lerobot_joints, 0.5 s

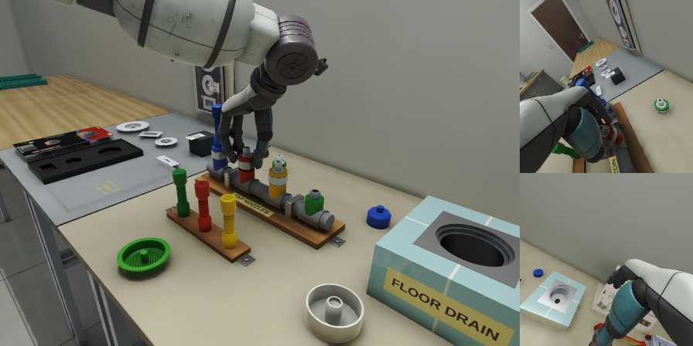R joints 153 31 -78 105 83 -98 72, 695 -1 355, 0 0 -100, 100 0 0, 119, tips 21 -14 152, 30 130 154, 6 130 155. L joints -1 129 26 99 88 -92 129, 712 550 100, 0 1 -100, 17 -99 -1, 36, tips 22 -30 153, 34 -86 155, 9 -86 155. Torso joints 277. Base. Camera 311 22 379, 57 69 -43, 77 -64 0
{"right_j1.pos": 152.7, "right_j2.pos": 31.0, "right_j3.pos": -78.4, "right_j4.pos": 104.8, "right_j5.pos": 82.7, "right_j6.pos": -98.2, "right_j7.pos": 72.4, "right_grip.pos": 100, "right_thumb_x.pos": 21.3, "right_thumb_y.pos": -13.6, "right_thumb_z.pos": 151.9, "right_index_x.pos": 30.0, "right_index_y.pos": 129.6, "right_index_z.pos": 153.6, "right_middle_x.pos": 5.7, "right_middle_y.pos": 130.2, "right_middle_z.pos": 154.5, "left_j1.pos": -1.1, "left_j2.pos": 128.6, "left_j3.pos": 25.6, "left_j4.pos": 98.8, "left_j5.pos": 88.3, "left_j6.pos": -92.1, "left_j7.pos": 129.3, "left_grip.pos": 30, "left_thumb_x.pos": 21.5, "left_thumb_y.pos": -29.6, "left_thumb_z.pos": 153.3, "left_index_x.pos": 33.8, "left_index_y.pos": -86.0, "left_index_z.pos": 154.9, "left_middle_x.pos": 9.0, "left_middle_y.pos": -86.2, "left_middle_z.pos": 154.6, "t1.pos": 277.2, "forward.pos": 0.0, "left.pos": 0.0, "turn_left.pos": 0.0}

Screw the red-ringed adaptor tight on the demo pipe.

{"right_j1.pos": 152.7, "right_j2.pos": 30.8, "right_j3.pos": -78.3, "right_j4.pos": 104.8, "right_j5.pos": 82.7, "right_j6.pos": -98.3, "right_j7.pos": 72.5, "right_grip.pos": 100, "right_thumb_x.pos": 21.2, "right_thumb_y.pos": -13.5, "right_thumb_z.pos": 151.9, "right_index_x.pos": 30.0, "right_index_y.pos": 129.5, "right_index_z.pos": 153.6, "right_middle_x.pos": 5.7, "right_middle_y.pos": 130.2, "right_middle_z.pos": 154.5, "left_j1.pos": 5.5, "left_j2.pos": 121.1, "left_j3.pos": 23.2, "left_j4.pos": 106.3, "left_j5.pos": 76.1, "left_j6.pos": -81.4, "left_j7.pos": 107.0, "left_grip.pos": 11, "left_thumb_x.pos": 23.2, "left_thumb_y.pos": -50.8, "left_thumb_z.pos": 148.4, "left_index_x.pos": 32.6, "left_index_y.pos": -73.2, "left_index_z.pos": 152.4, "left_middle_x.pos": 8.6, "left_middle_y.pos": -74.9, "left_middle_z.pos": 151.5, "t1.pos": 277.2, "forward.pos": -0.1, "left.pos": 0.0, "turn_left.pos": 0.0}
